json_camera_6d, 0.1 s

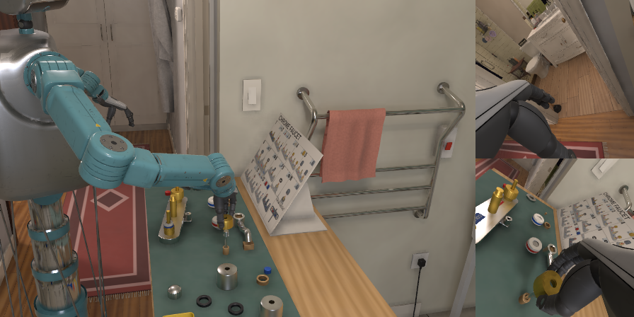R -36 169 1280, -1 92 39, 30 -37 88, 37, tips 16 20 124, 24 72 126, 7 72 125. L -479 -128 1851, -2 92 39, -71 27 -66, 96, tips 15 12 123, 21 -106 124, 4 -106 125. Base. Camera 780, 2 -92 -39
{"right": {"position": [-0.036, 0.169, 1.280], "rotation": [-0.955, -0.127, 0.269, 0.297, -0.369, 0.881], "gripper": 0.037, "thumb": [0.016, 0.020, 0.124], "index": [0.024, 0.072, 0.126], "middle": [0.007, 0.072, 0.125]}, "left": {"position": [-0.479, -0.128, 1.851], "rotation": [0.707, 0.291, -0.645, -0.707, 0.266, -0.655], "gripper": 0.096, "thumb": [0.015, 0.012, 0.123], "index": [0.021, -0.106, 0.124], "middle": [0.004, -0.106, 0.125]}, "base": [0.000, 0.000, 0.000]}

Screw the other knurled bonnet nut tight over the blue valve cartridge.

{"right": {"position": [-0.059, 0.162, 1.289], "rotation": [-0.992, -0.069, 0.109, 0.127, -0.387, 0.913], "gripper": 0.022, "thumb": [0.016, 0.036, 0.121], "index": [0.023, 0.064, 0.124], "middle": [0.007, 0.065, 0.123]}, "left": {"position": [-0.479, -0.128, 1.851], "rotation": [0.707, 0.291, -0.645, -0.707, 0.266, -0.655], "gripper": 0.096, "thumb": [0.015, 0.012, 0.123], "index": [0.021, -0.106, 0.124], "middle": [0.004, -0.106, 0.125]}, "base": [0.000, 0.000, 0.000]}
